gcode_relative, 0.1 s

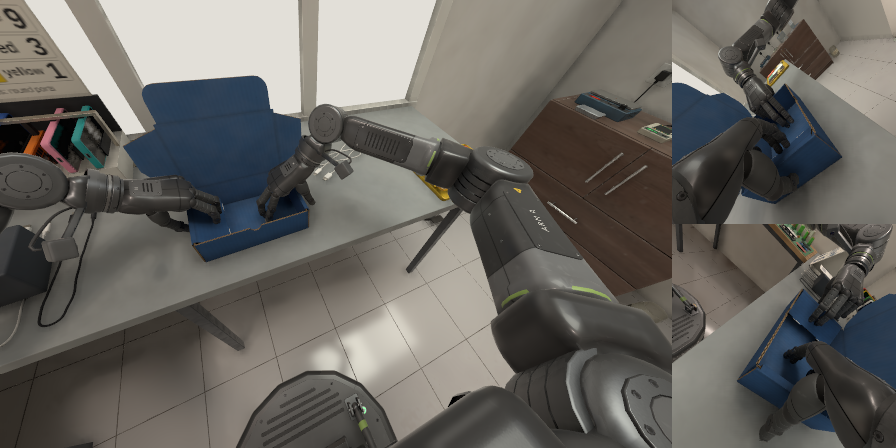R 554 -114 19, 4 -3 -100, -7 100 -3, 96, tips 15 -12 123, 24 106 124, 6 106 125, -10 40 66, -22 39 59. L 550 77 50, 15 -23 -96, -3 97 -24, 39, tips 16 -22 124, 24 -76 125, 6 -75 125, -10 -40 64, -22 -39 58. Base. Head -24 40. Camera 184 -34 446, 53 -31 -79, -40 -91 9

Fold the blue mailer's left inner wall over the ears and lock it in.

T2 G91 G1 X0.5 Y0.4 Z-0.4 A4.2 B0.1 C0.5 S32.5
